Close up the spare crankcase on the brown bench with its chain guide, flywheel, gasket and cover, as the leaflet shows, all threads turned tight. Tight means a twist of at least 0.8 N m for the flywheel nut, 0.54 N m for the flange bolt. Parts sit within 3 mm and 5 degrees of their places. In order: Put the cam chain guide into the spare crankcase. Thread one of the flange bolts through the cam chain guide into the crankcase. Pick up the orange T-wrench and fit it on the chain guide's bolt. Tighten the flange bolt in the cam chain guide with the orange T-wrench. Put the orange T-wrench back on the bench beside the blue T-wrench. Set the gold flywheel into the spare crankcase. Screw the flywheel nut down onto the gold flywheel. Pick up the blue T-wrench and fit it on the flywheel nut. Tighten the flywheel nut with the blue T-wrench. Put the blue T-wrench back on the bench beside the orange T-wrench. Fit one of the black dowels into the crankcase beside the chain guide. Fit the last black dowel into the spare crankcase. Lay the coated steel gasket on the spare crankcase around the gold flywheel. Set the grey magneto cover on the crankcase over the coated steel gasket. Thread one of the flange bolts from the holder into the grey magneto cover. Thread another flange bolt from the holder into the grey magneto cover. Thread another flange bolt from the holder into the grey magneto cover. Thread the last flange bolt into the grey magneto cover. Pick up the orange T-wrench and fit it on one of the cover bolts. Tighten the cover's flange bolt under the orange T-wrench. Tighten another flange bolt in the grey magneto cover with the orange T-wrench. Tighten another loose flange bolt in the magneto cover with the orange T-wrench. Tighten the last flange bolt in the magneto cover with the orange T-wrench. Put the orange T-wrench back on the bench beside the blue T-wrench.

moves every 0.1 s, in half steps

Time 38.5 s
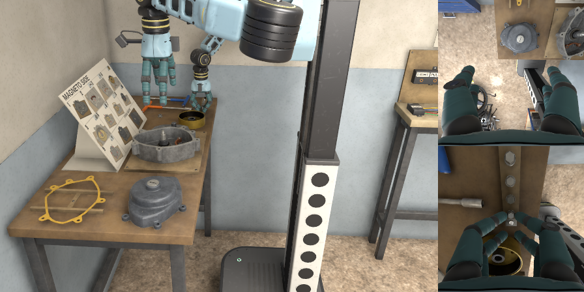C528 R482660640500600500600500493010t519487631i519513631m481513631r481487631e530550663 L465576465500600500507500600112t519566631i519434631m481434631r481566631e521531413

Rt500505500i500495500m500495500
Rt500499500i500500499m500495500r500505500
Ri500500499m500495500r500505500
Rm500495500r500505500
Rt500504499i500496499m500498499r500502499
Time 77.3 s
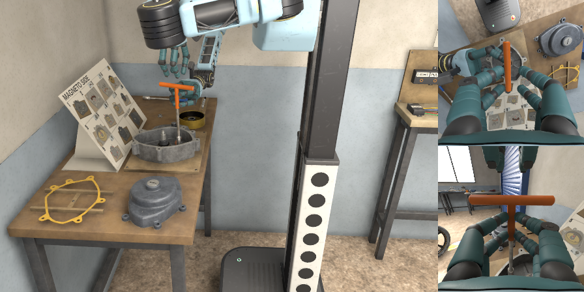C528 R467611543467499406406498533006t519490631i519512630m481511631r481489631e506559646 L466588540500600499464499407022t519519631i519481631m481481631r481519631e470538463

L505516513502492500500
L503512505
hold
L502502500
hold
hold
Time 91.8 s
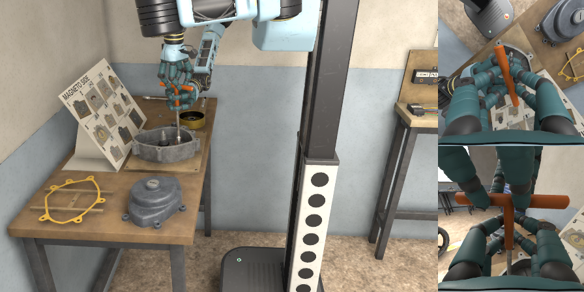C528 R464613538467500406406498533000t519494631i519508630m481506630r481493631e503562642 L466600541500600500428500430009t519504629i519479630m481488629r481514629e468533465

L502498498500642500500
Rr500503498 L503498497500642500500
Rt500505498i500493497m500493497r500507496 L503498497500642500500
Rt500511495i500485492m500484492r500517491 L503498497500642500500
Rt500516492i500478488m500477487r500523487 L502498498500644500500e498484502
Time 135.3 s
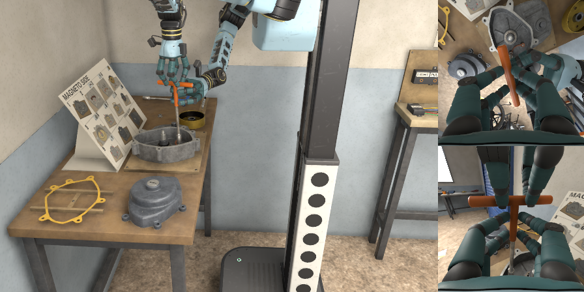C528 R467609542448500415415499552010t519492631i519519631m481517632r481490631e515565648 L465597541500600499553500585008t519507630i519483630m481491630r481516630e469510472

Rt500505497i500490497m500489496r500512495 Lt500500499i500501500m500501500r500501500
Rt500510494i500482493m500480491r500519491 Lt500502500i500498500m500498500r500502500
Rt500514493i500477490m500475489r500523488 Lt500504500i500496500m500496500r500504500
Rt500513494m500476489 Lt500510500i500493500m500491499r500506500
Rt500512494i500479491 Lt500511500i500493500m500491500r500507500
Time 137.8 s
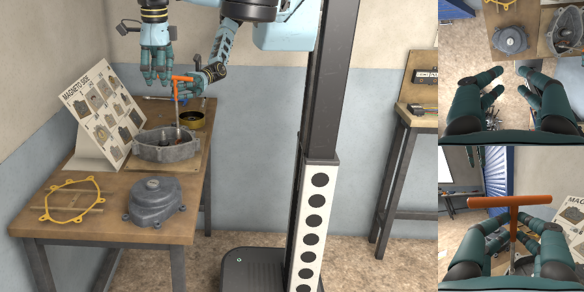C528 R467604541448500415415499552007t518493630i519516630m481515631r481492631e516563650 L464572473500600502512498599023t519519631i519480631m481480631r481520631e513516416

L518486414496484499500
L514492450
hold
hold
hold
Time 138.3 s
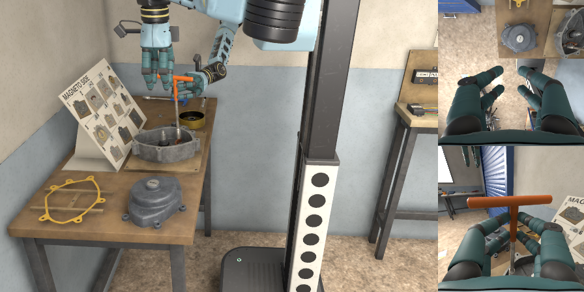C528 R467604541448500415415499552007t518493630i519516630m481515631r481492631e516563649 L465570464500600500507500600023t519519631i519480631m481480631r481520631e522523413

hold
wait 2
L502498502
hold
hold
R502468502
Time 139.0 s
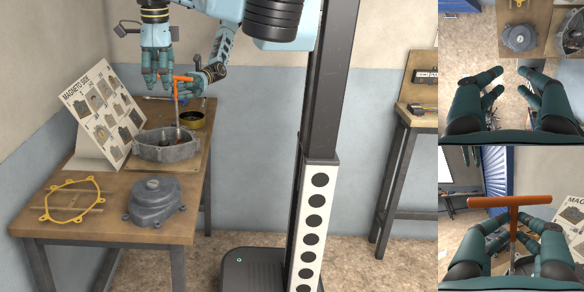C528 R467604541448500415415499552007t518493630i519516630m481515631r481492631e516563650 L465570464500600500507500600023t519519631i519480631m481480631r481520631e522523413

R502438502 L502498502
R504410499
R502404502
R497416507
R491440514502498498500
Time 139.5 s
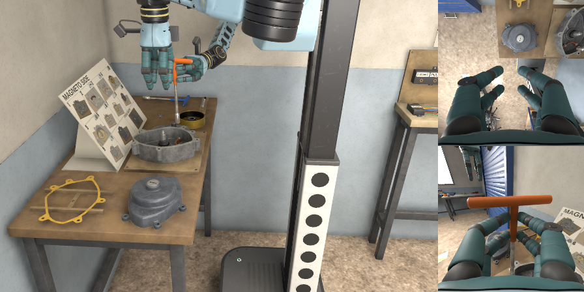C528 R467590541448501415415499552007t518493630i519516630m481515631r481492631e519557655 L465570464500600500507500600023t519519631i519480631m481480631r481520631e522523413

R475484528515494486500
R463524545533490472500
R449560566543492460500
R443580586546496455500
R441584605545504453500
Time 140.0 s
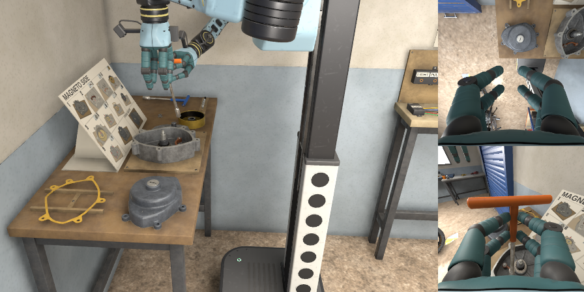C528 R459594552455529416413505549007t518493630i519516630m481515631r481492631e520549659 L465570464500600500507500600023t519519631i519480631m481480631r481520631e522523413

R441578617545512451500
R442568631545520451500
R447556641543526454500
R452542647541530454500
R459530650540534457500
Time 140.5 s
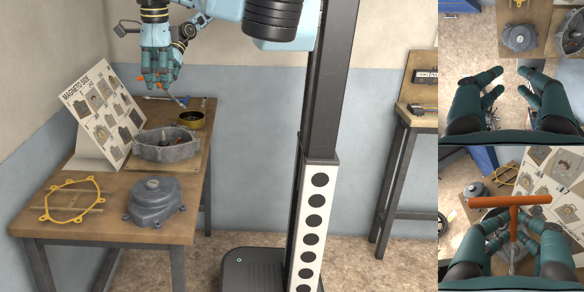C528 R447610579463567436424517563007t518493630i519516630m481515631r481492631e520542661 L465570464500600500507500600023t519519631i519480631m481480631r481520631e522523413

R468518652536538457500
R474508655536542457500
R482496655534546458500
R491486655532550458500
R500476653530552461500
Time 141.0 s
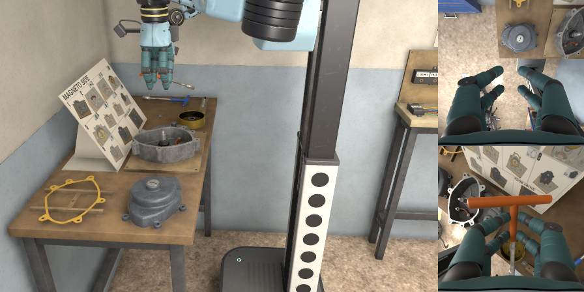C528 R441612612473590466453519586007t518493630i519516630m481515631r481492631e521537663 L465570464500600500507500600023t519519631i519480631m481480631r481520631e522523413

R510468649528554461500
R519460643527556463500
R524452638525558466500
R523450624525560466500i499479490m499477489r499522487
R515448607524556468500t501511495i499479490m499477489r499522487
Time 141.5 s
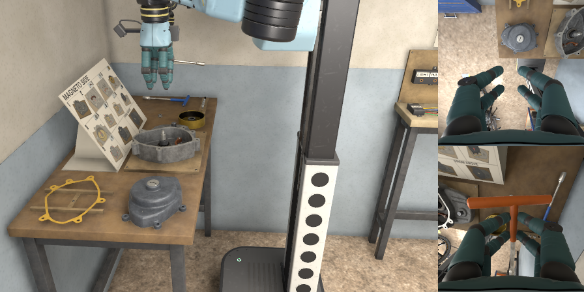C528 R445604643491599491496508600007t519493630i519516630m481515631r481492631e523533664 L465570465500600500507500600023t519519631i519480631m481480631r481520631e522523413

R495452579516540478500
R471460553510522488500e454490485
R445472530
R430484515
R429500505
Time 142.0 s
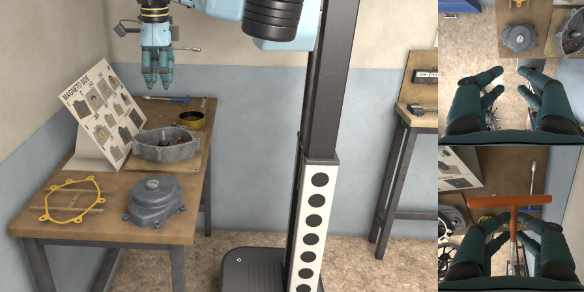C528 R438597655500600499515501599007t519493630i519516630m481515631r481492631e514531661 L465570465500600500507500600023t519519631i519480631m481480631r481520631e522523413

R439512501
R457516501
R475512499
hold
hold
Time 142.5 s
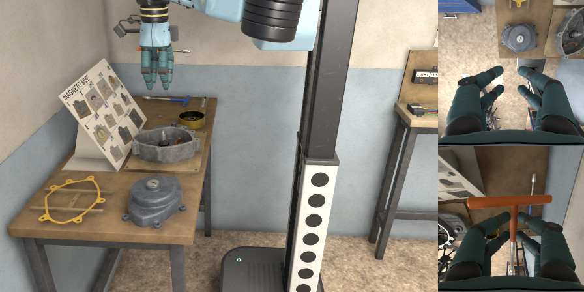C528 R429600656500600499515500599007t519493630i519516630m481515631r481492631e505533655 L465570465500600500507500600023t519519631i519480631m481480631r481520631e522523413

R502498500
hold
hold
hold
R502502500e498506498 L504506499e498504500
R504512499e498516498 L504514499e498514500
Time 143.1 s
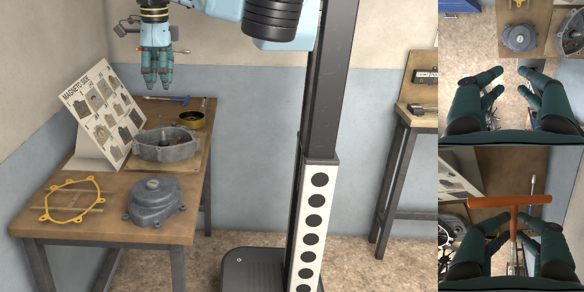C528 R429600656500600500515500599007t519493630i519516630m481515631r481492631e505533655 L465570465500600500507500600023t519519631i519480631m481480631r481520631e522523413

R504526499e498530498 L504528499e498528500
R504540499e495542497 L502540500e496542501
R502552500e495554497 L502554500e498552500
R502562498e495560497 L502564500e498556500
R502564498e495562497 L502566500e500556500
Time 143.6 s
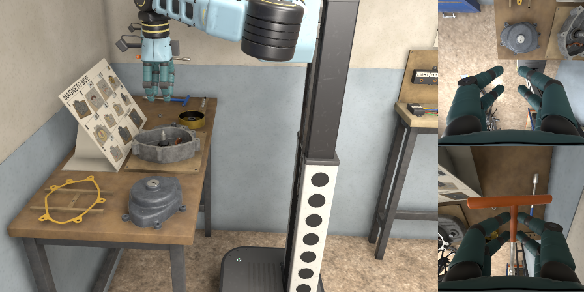C528 R429609656500600500515500599007t519493630i519516630m481515631r481492631e505542655 L465580465500600500507500600023t519519631i519480631m481480631r481520631e522532413

R502562500e495560497 L504564499e500556500
R504556499e495558497 L504558499e498556500
R504554499e497558497 L504556499e498556500
R504552499e497556497 L504556499e498554500
R502548500e497552497 L502552498e498550500
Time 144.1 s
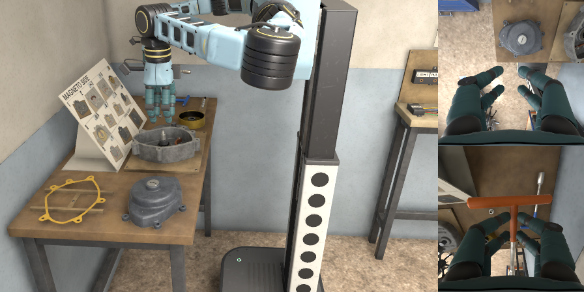C528 R429622656500600500515500599007t519493630i519516630m481515631r481492631e505555655 L465593465500600500507500600023t519519631i519480631m481480631r481520631e522544413

R502546500e495550497 L502548500e498548500
R502548500e495550497 L502548500e498548500
R504546499e498550498 L502548500e498548500
R504546499e498550498 L504550499e498548500
R503542497e498548498 L504546499e498546500
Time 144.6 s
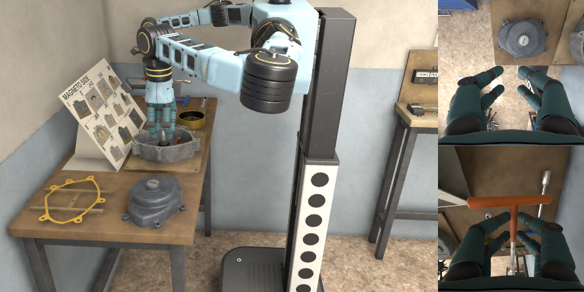C528 R429633656500600500515500599007t519493630i519516630m481515631r481492631e505565655 L465603465500600500507500600023t519519631i519480631m481480631r481520631e522555413

R502544498e495548497 L504546499e498546500
R502546500e495548497 L502546500e498546500
R502546500e495548497 L502548498e498548500
R502546500e498550498 L502546498e498548500
R502544500e498550498 L502546500e498548500
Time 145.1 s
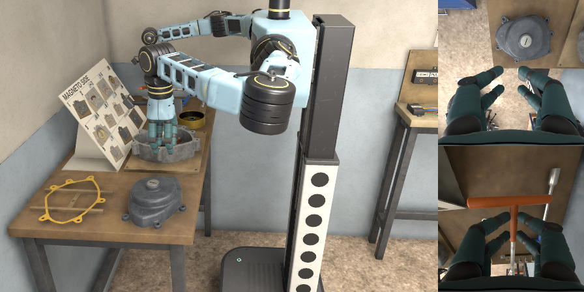C528 R429643656500600500515500599007t519493630i519516630m481515631r481492631e505575655 L465614464500600500507500600023t519519631i519480631m481480631r481520631e522565413

R504540499e498548498 L502542500e496548501
R504530499e498542500 L502534500e496542501
R502518500e496526499 L504520499
Re500516498
hold
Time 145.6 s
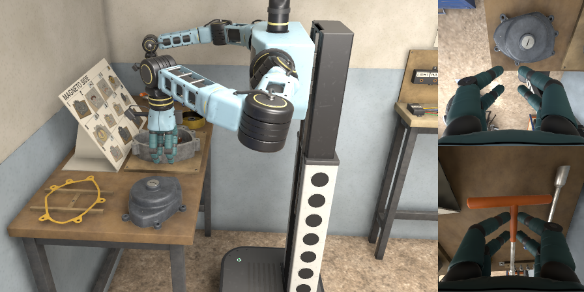C528 R429649656500600500515500599007t519493630i519516630m481515631r481492631e505583655 L465620465500600500507500600023t519519631i519480631m481480631r481520631e522573413

hold
L502502500
hold
hold
R503520497
R503544497
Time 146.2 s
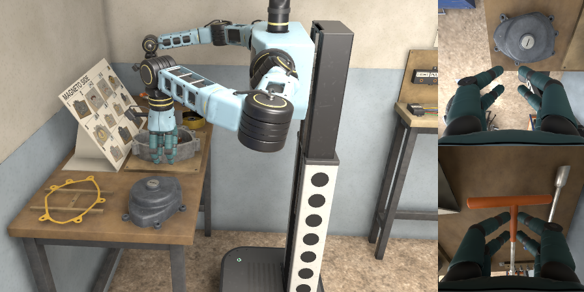C528 R429650656500600500515500599007t519493630i519516630m481515631r481492631e505584655 L465620465500600500507500600023t519519631i519480631m481480631r481520631e522573413

R504562499
R502564500
R502552500
R502534500500500500500
R504522499
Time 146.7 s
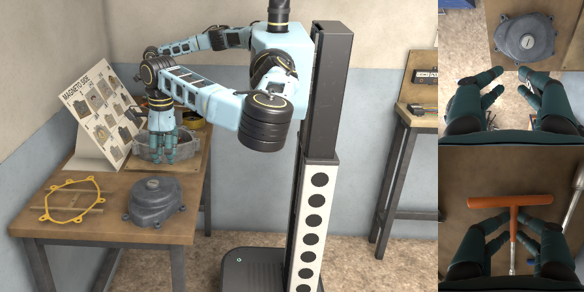C528 R429662656500600500515500599007t519493630i519516630m481515631r481492631e503588653 L465620465500600500507500600023t519519631i519480631m481480631r481520631e522573413

R504514499
R504510499
hold
Rt499512494i500481492m500478490r500524486
hold
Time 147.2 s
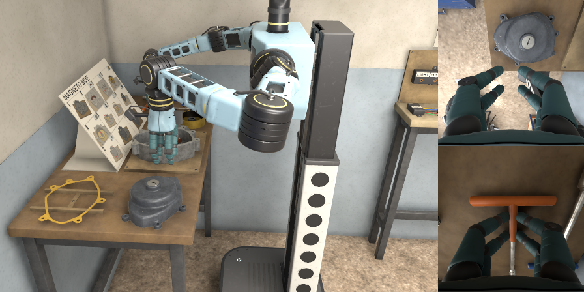C528 R429664656500600500514500599007t519492631i519515630m481515630r481492631e503589653 L465620465500600500507500600023t519519631i519480631m481480631r481520631e522573413

hold
R502500500t500507497i500490497m500489496r500513494
Rt501500500i500501500m500499500r500499500
Rt501498500i500502500m500502500r500498500
Rt500495500i500504500m500504500r500496500
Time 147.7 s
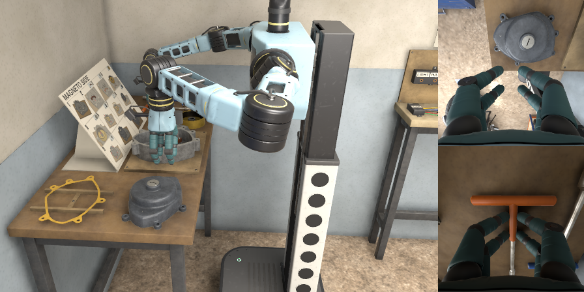C528 R429664656500600500515500599010t519491631i519517630m481516631r481490631e503589653 L465620465500600500507500600023t519519631i519480631m481480631r481520631e522573413

Rt500488500i500509500m500508500r500488500
Rt500488500i500509501m500509500r500487500
Rt500489500i500505501r500487500
Rt500493500i500498501m500505500r500491500
R502498502t500498500m500498500r500497499
